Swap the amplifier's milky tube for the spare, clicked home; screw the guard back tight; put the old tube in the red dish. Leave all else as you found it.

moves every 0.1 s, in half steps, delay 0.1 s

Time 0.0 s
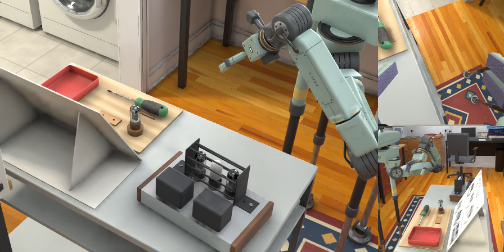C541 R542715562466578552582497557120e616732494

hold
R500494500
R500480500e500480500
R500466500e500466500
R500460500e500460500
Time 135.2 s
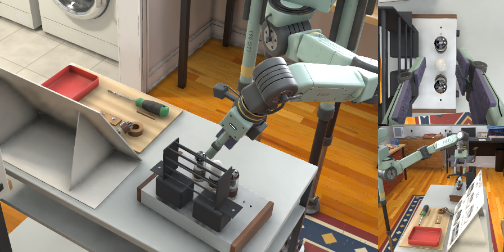C541 R525721483466591525560500580046e610698521

R501562498
R500570500
R500564500
R500546500
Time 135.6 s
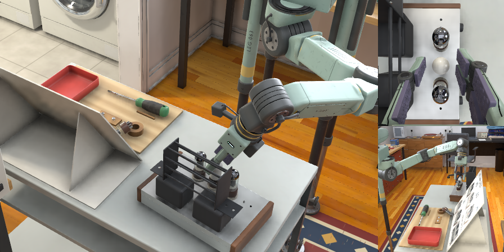C541 R525734483466590526560500580046e614706521

R500524500
hold
hold
R500498500500500500473
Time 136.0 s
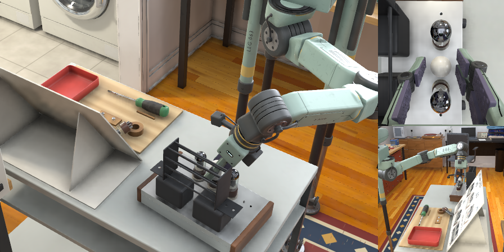C541 R525736483466591525560500580046e614708521

hold
hold
hold
hold
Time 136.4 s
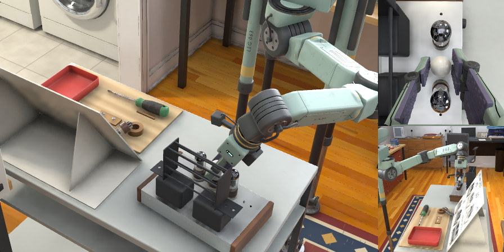C541 R525736483466591525560500580027e614707521

hold
hold
R500500500500500500491
hold
hold
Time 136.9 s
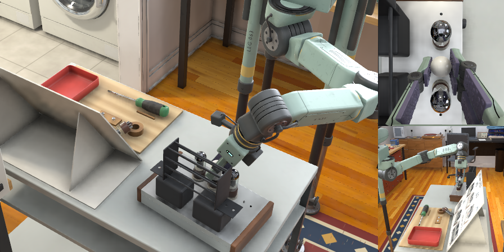C541 R525736483466591525560500580026e614707521

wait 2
R500494500
R500486500
R500472500
R500460500
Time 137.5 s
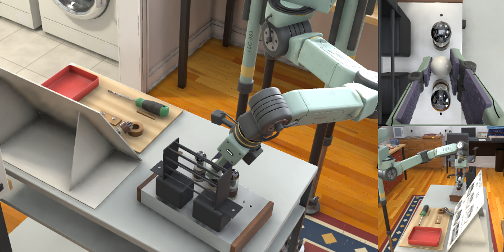C541 R525732483466590525560500580026e614706521

R500440500
R499418502
R494410510498502499500
R482418521498506496500
